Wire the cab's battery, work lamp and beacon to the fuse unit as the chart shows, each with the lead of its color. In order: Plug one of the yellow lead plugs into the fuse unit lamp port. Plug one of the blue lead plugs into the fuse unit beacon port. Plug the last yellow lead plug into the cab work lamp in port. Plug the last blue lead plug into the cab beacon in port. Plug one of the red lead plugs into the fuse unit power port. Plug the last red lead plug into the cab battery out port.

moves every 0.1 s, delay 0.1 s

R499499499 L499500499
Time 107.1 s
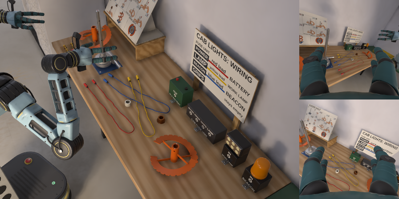C545 R459686500562529573579472445112t519434631i519566631m481566631r481434631e431738425 L371703579599507490492469405112t519566631i519434631m481434631r481566631e258748579

B501496502
B503485507
R500500499 L500499499 B506471515
B509457522
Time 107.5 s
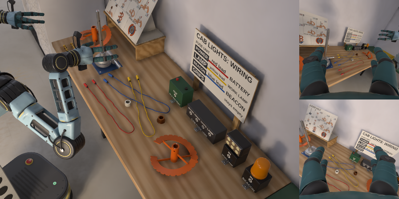C545 R461686501561529574579471446112t519434631i519566631m481566631r481434631e434738425 L372703579599507491494469405112t519566631i519434631m481434631r481566631e259748577

B511448527
B512442529
B513442530
L498500500 B512445528
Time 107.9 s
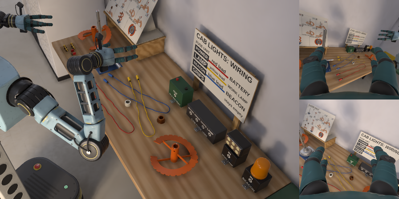C545 R480686502555529578583472452112t519434631i519566631m481566631r481434631e455738424 L386703572600507499501469405112t519566631i519434631m481434631r481566631e271747564

B510453524
B507465518
B504480510
hold
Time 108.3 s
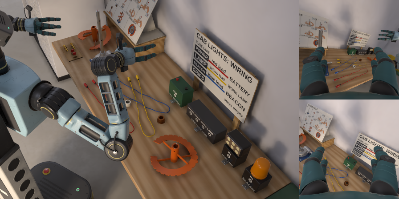C545 R496687504550529582586472458112t519434631i519566631m481566631r481434631e477737425 L397703568600508505507469405112t519566631i519434631m481434631r481566631e283748551

hold
hold
hold
hold
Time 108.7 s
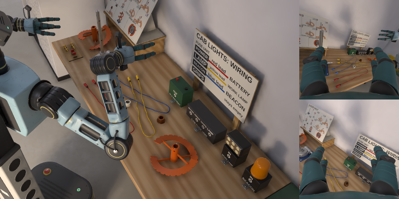C545 R494686504550529582586471458112t519434631i519566631m481566631r481434631e479737425 L396703568600507505507469405112t519566631i519434631m481434631r481566631e284748550

hold
hold
hold
R498499500
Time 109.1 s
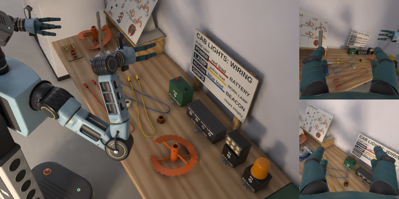C545 R495686504550529582586472458112t519434631i519566631m481566631r481434631e479738425 L396703568600507505507469405112t519566631i519434631m481434631r481566631e284748550

R495500504502497502500
R488500513504492506500
R477500524508485512500e500502503
R464499534512477520500e500502503
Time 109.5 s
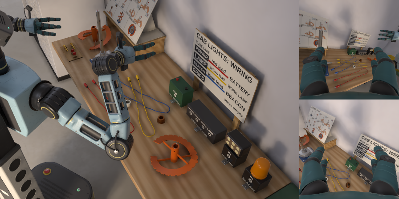C545 R493687506545529584589475461112t519434631i519566631m481566631r481434631e479738425 L396703568600507505507469405112t519566631i519434631m481434631r481566631e284748550

R450495540517470529500e499504504
R438489542521464540500e499507506
R430479539524460553500e500508509
R429466531525456567500e499510510
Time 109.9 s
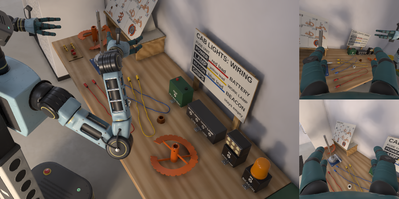C545 R477685519509522597599510489112t519434631i519566631m481566631r481434631e479738426 L396703568600507505507469405112t519566631i519434631m481434631r481566631e284747550

R438453521524455582500e499510511
R458442511521454596500e497512512
R487440507514455611500e496514512
R523448511506455623500e495515513
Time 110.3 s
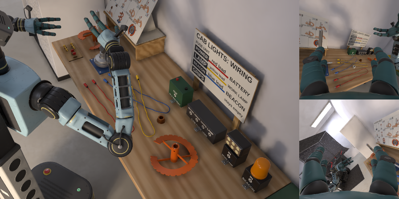C545 R457670526459482590550578538112t519434631i519566631m481566631r481434631e479740429 L396703568600507505507469405112t519566631i519434631m481434631r481566631e284748550

R560471523498456633500e495515513
R587507541490458640500
R597556559482461645500
R587608571476463649500
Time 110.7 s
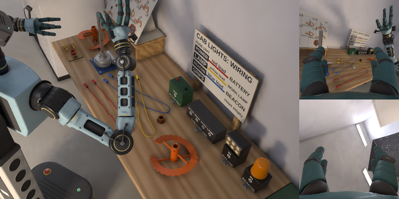C545 R474660533483436575418552526112t519434631i519566631m481566631r481434631e478743433 L396703568600507505507469405112t519566631i519434631m481434631r481566631e284748550

R566651570474468651500e492513506
R545672559475478649500e492513508
R529670541477491642500e494512514
R516651525478503632500e495512523
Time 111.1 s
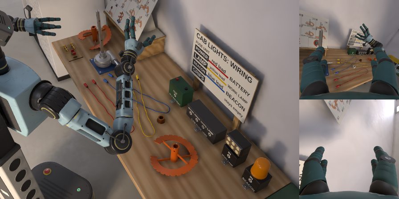C545 R498703555532480593447415500112t519434631i519566631m481566631r481434631e476748435 L396703568600507505507469405112t519566631i519434631m481434631r481566631e284748550

R501626514479510619500e496511530
R485599508478512605500e497509534
R471575504479510590500e497507534
R462553501479508576500e498505531
